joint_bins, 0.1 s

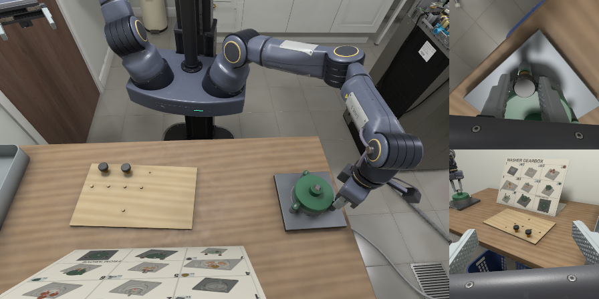R joints -10 -36 -69 113 37 86 66, 230 -391 1132, 74 66 -12, 67 -75 4, 110. L joints 53 58 77 53 103 -99 49, 542 500 943, 0 0 -100, 80 -60 0, 32. Torso joints 479. Base. Camera 842 196 1543, -57 -2 -82, -10 99 5

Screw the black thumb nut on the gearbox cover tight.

128 128 128 128 128 128 128 255 127 127 125 128 131 129 170 75 128 128 128 128
